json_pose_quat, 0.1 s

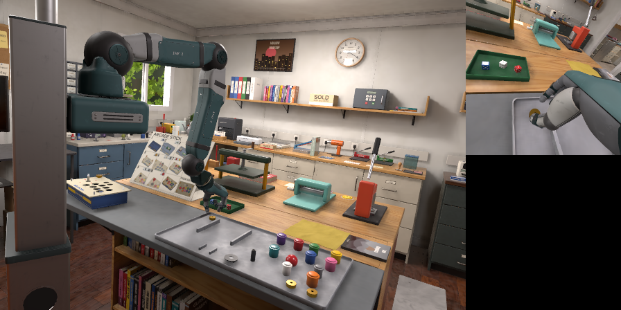R 475 103 51, 8 33 -94, 97 -25 0, 17, tips 15 24 124, 15 69 126, 7 43 74. Base. Camera -138 -836 452, 58 80 -16, 82 -57 9
{"arm": {"position": [0.475, 0.103, 0.051], "rotation": [0.105, -0.778, -0.605, -0.136], "gripper": 0.017, "thumb": [0.015, 0.024, 0.124], "index": [0.015, 0.069, 0.126], "middle": [0.007, 0.043, 0.074]}, "base": [0.000, 0.000, 0.000]}

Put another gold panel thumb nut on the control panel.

{"arm": {"position": [0.475, 0.103, 0.037], "rotation": [0.108, -0.782, -0.598, -0.143], "gripper": 0.016, "thumb": [0.015, 0.027, 0.124], "index": [0.015, 0.066, 0.125], "middle": [0.006, 0.043, 0.074]}}
